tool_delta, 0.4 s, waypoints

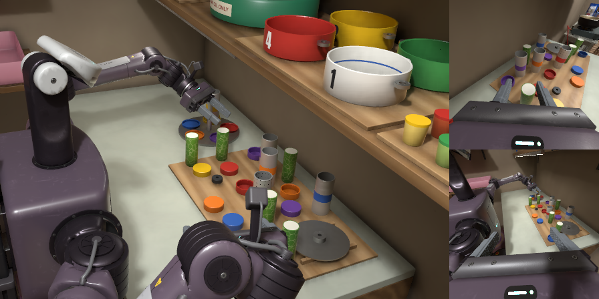R 30 500 621, -21 36 91, 98 0 22, 110. L 26 685 1388, 77 45 -45, -51 1 -86, 52. Base. Camera 827, 3 50 87, 100 -5 0

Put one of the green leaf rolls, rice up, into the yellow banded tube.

R500500500500500500500 L497512516494503502500 B500500500
